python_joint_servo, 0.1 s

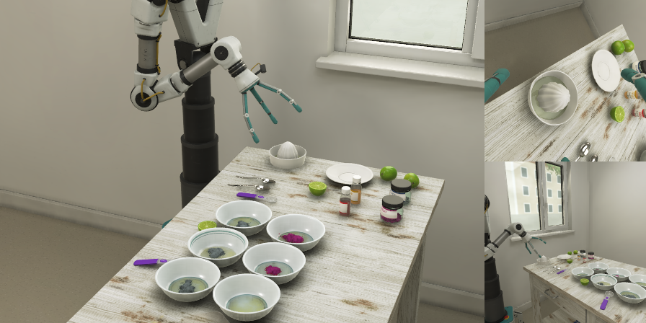R joints -13 3 -33 140 -12 -88 68, 422 -54 130, 59 21 -78, 66 -69 31, 175, tips 0 -96 200, 83 48 200, -83 48 200. Torso joints 505. Camera 1860 -1783 1064, -61 66 -43, 74 67 -1
arm.servo_j([-0.229, 0.058, -0.576, 2.440, -0.204, -1.544, 1.188])
arm.gripper.move(0.175)
arm.move_thumb(0.000, -0.096, 0.200)
arm.move_index(0.083, 0.048, 0.200)
arm.move_middle(-0.083, 0.048, 0.200)
torso.move(0.505)

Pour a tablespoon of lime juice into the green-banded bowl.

arm.servo_j([-0.227, 0.069, -0.570, 2.443, -0.186, -1.541, 1.176])
arm.move_thumb(0.000, -0.094, 0.200)
arm.move_index(0.081, 0.046, 0.200)
arm.move_middle(-0.081, 0.046, 0.200)
